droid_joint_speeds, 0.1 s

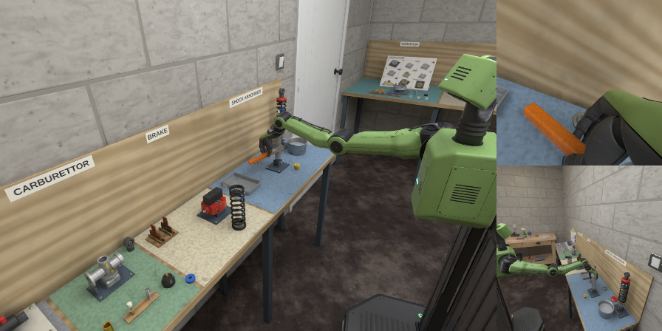R joints 68 20 34 -70 17, 737 -405 109, -3 6 -100, 84 -54 -5, 17, tips 17 30 124, 21 65 125, 4 60 125, -13 55 121. Torso joints 577. Base. Camera 343 859 768, 32 -82 -48, -94 -35 -3

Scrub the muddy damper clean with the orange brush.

[0.01, 0.00, 0.00, -0.02, 0.00, 0.98, 0.000, 0.000, 0.000, 0.000, 0.000, 0.000, 0.000, 0.000, 0.000, 0.000, 0.000, 0.000, 0.001, 0.000, 0.000, 0.00]
